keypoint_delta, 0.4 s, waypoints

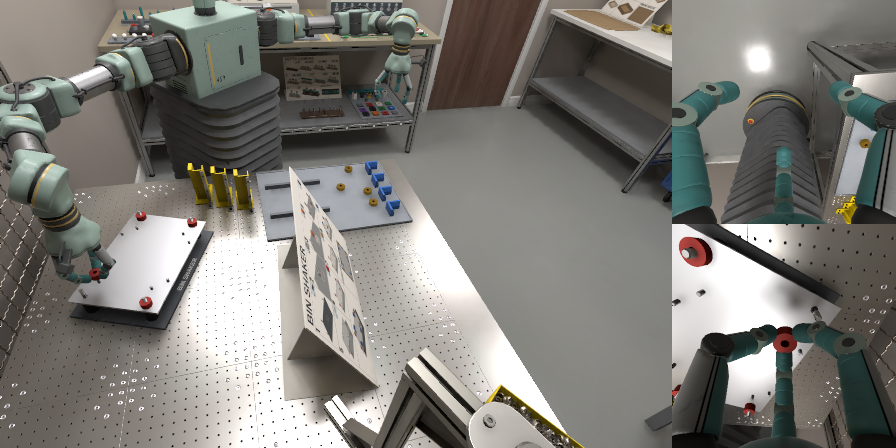R -476 652 505, 1 100 0, -99 1 17, 18, tips 0 -16 146, 15 9 146, -15 9 146. L 248 588 1325, 1 100 0, 64 0 -77, 94, tips 0 55 146, 47 -27 147, -47 -27 147. Base. Camera 767, 4 69 72, 100 -6 0

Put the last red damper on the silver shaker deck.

R467499475482500500512499498t500512494i485492492m515491491 L500500500497500503503500496i501500500m500500499 B500500500
